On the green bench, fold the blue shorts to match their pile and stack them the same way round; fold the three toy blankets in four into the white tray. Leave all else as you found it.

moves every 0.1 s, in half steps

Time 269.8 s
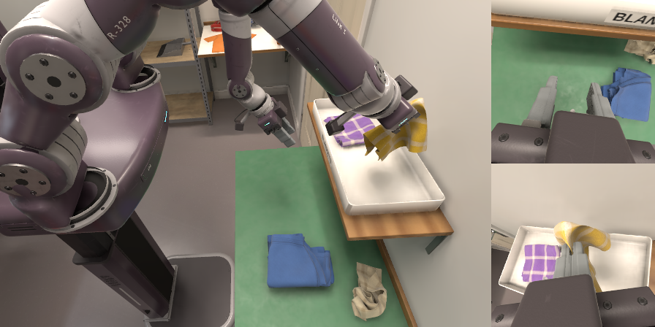C548 R575592359566561543538521410003e484512326 L526643402558581495491500400042e484527406

R495514525498494534500
R496518523498494534500
R493520519497494536500
R494526515498496531500
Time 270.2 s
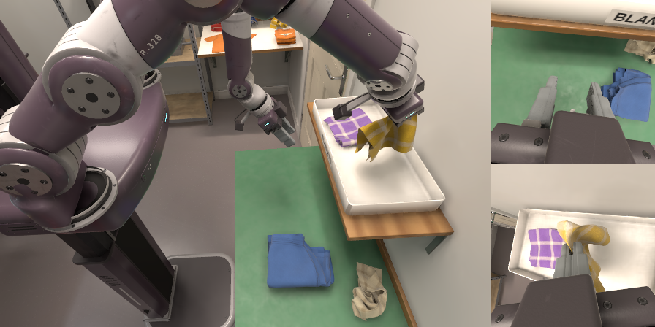C548 R575596365548576544536529411003e489516327 L526643403558581495491500400042e484527406

R495532513497498524500
R496538511498500520500
R494542506497500517500
R496542500498500511500
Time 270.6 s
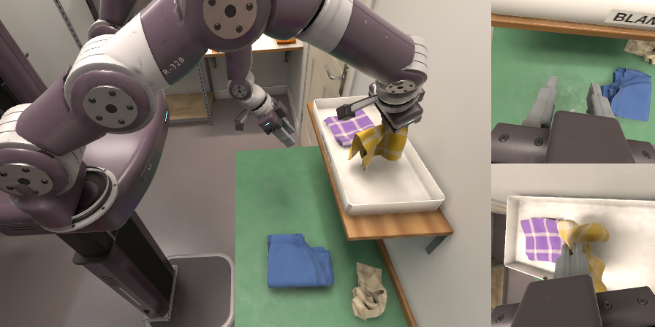C548 R575604367535583543532532411003e494524329 L526643403558581495491500400042e484527406

R496540491
R498534480497502501500
R497528470496502500500
R497526466496502500500
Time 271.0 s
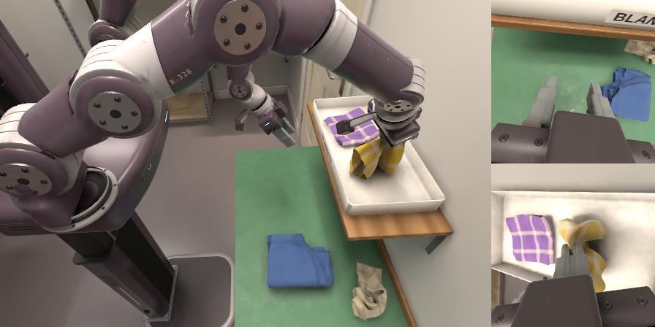C548 R575612363533585541530531410003e496528328 L526643403558581495491500400042e484527406

R498528464496502500500
R497530466496504500500
R498530468
R498528471498504499500
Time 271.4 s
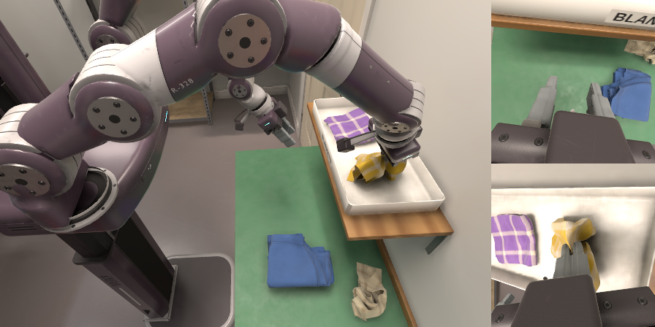C548 R575619356534586538529529409003e497530326 L526643403558581495491500400042e484527406

R496530472498504499500
R496530472
R498532471497502501500
R500532472496504500500
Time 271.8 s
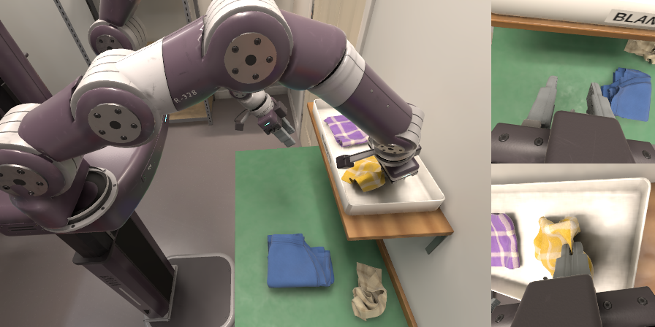C548 R575626350535587536527527408003e499533323 L526643403558581495491500400042e484527406

R497534473
R496532475498504499500
R497532477498502499500
R496520486498502499500
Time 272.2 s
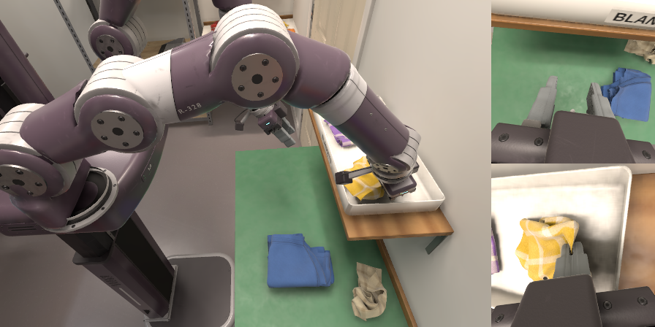C548 R575633345536587534525526407003e500537321 L526643403558581495491500400042e484527406

hold
hold
hold
hold
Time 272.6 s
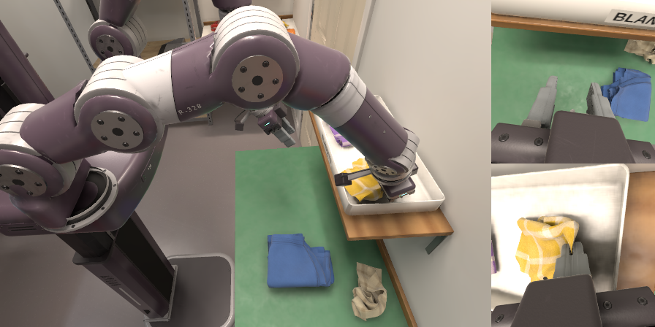C548 R575633345536587533525525406003e500538321 L526643403558581495491500400042e484527406

L499466497495512497491
L500434496490524494482
L500420496486530492500
R496498500 L501420494487530495492
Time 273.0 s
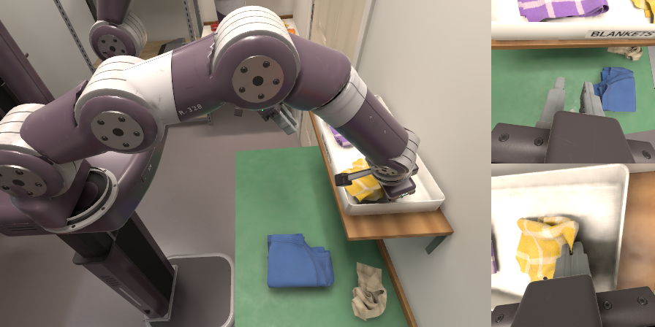C548 R575633345536587533525526407003e501538321 L527633402560578482478495403024e479519412

L508416486489530503500
L518414481491530511493
L530424473494530515500
L538440471496528514500
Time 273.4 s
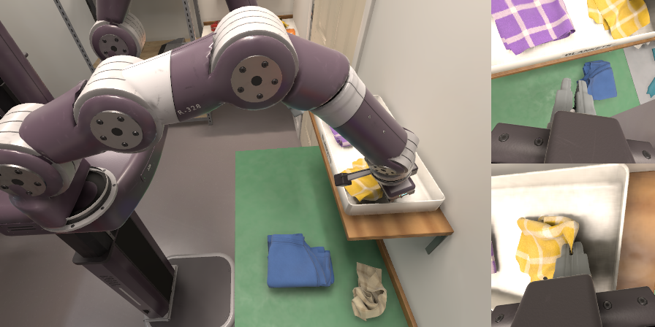C548 R575633345536587533525525406003e501538321 L532615397548580463456485411008e474507415

L543464470500520512500
L546488469501512510500
L551500465504508509500
L555504463505504508503
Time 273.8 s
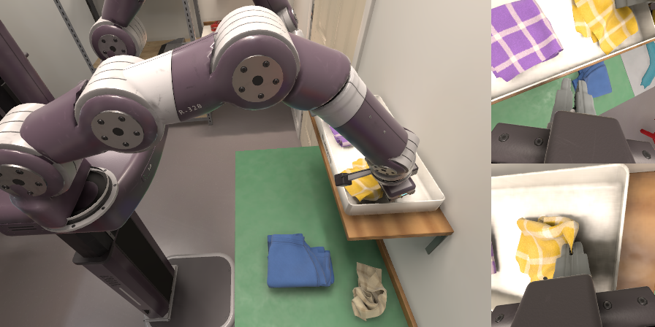C548 R575633345536587533525525406003e501538321 L541613391539584461450483415008e479507412

L559510459506504506503
L565516453504504505492
L572526450504502505500
L571530451504502505500
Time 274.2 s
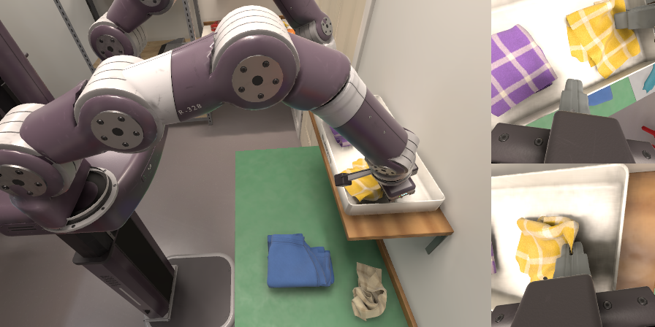C548 R575633345536587533525525406003e500538321 L557618381533587464449484416000e487515406

L544522468
hold
L497498498501500498500
hold
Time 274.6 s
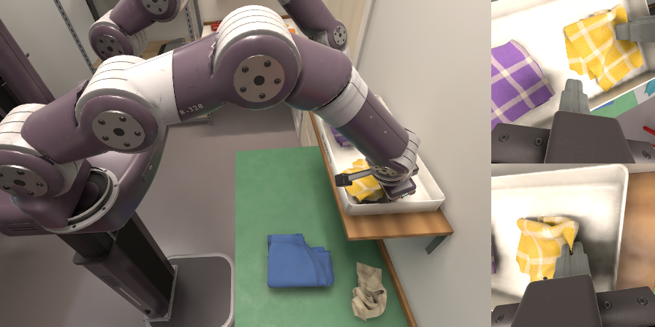C548 R575633345536587533525526406003e500538321 L561620378532588464448485416000e491521404

L496498500500500500500
hold
L499500502
hold
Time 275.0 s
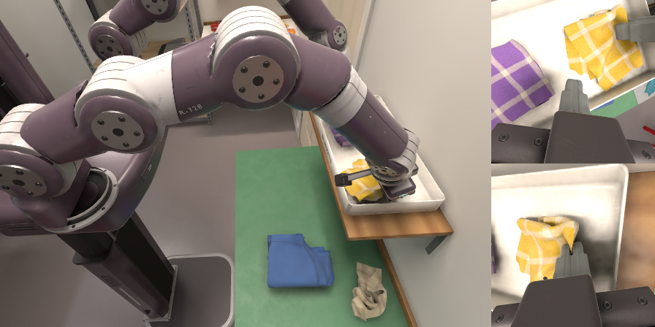C548 R575633345536587533525526406003e500538321 L561620378532588464448485416000e491521403

hold
L495496501
L493496503
L496498502
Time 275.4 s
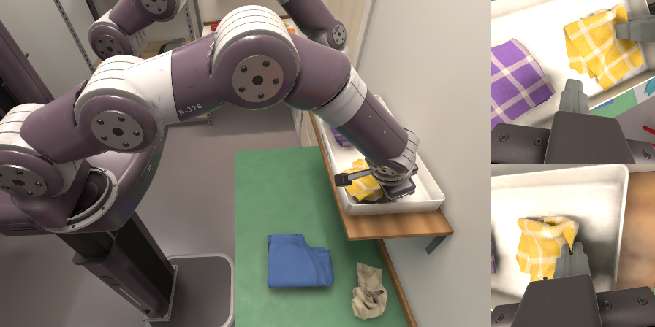C548 R575633345536587533525525406003e500538321 L560619378532588464448485416000e491521404

hold
hold
hold
L508508482501510503500
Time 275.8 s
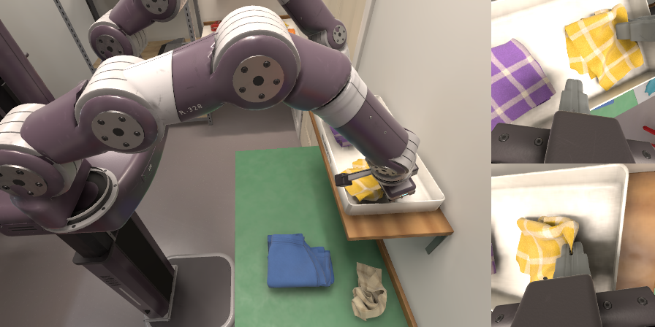C548 R575633345536587533525525406003e500538321 L561620378531588464448485416000e491521404

L519520465500522507500
L523530460501526510500
L520532466501526510500
L511534474502526508500
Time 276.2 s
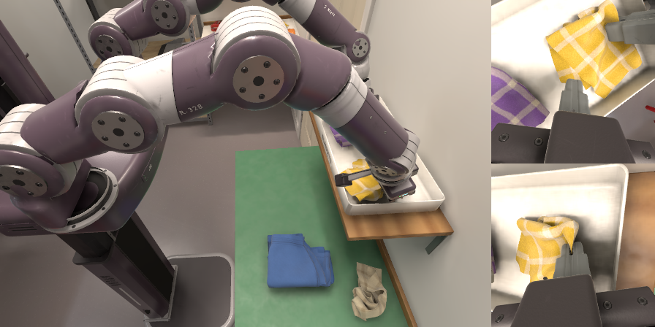C548 R575633345536587533525525406003e500538321 L565625371519590461436481426000e497533401

L503536479502524508500
L498540485501516505500
L496542491501508503500
L498530496
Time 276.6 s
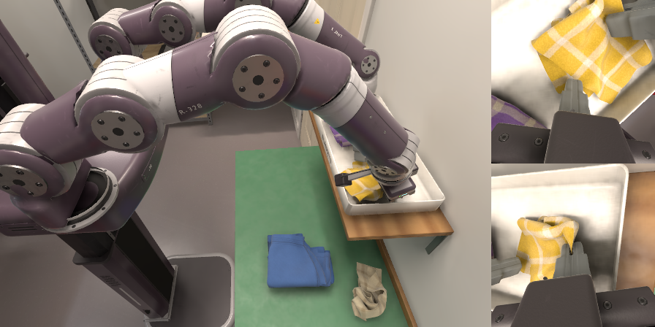C548 R575633345536587533525525406003e500538321 L566635368510591460428479434000e501545399

L498516499
hold
hold
hold
L496500500
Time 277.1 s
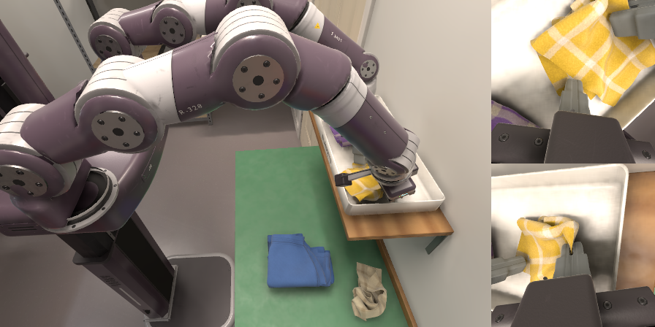C548 R575633345536587533525525406003e500538321 L566636368510591460428479434000e501547399

L496502500
hold
hold
hold
L493500500
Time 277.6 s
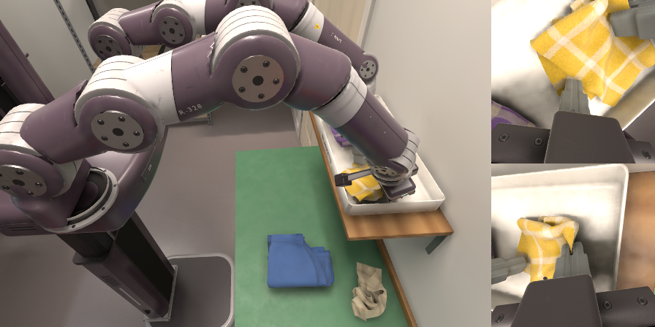C548 R575633345536587533525525406003e500538321 L566636368510591460428479434000e501547399

L485500498
L479500497
L475500495
L476500493
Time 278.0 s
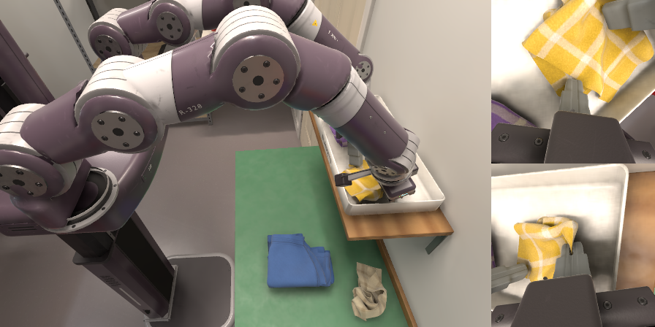C548 R575633345536587533525525406003e500538321 L562636367510591460428479434000e500543399

L477500491
L477500491
L478500489
L479500488
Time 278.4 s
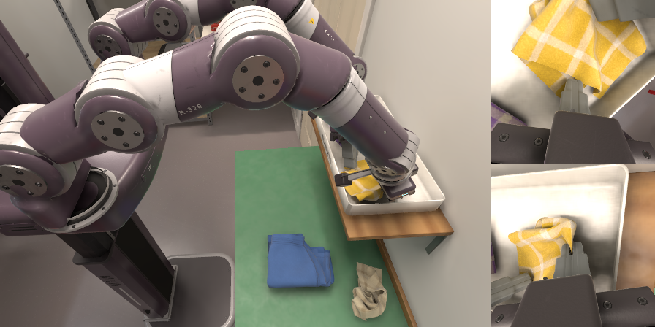C548 R575633345536587533525526406003e500538321 L559636365510591460428479434000e499540397

L482500487
L484500488
L488500493
hold
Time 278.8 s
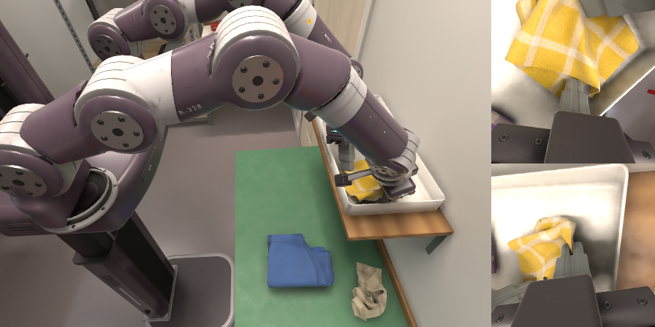C548 R575633345536587533525526406003e500538321 L556636363510591460428479434000e498538396

hold
hold
L500476507
L505454515498498499500
L510444522498490496500
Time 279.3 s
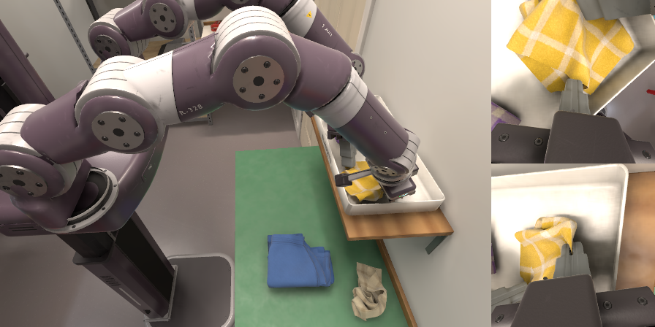C548 R575633345536587533525526406003e500538321 L557632364511591460428479434000e497535397

L510450529499482495500
L511454537498478492500
L511458544498478492500
L512462551498476492500
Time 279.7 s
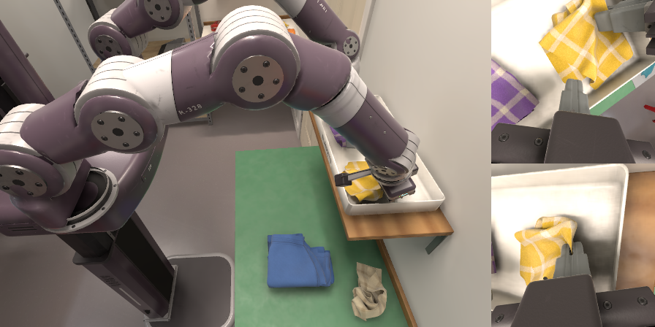C548 R575633345536587533525526406003e500538321 L560623371521590461437482424000e494526401

L511466553498478492500
L506478536499486495500
hold
hold
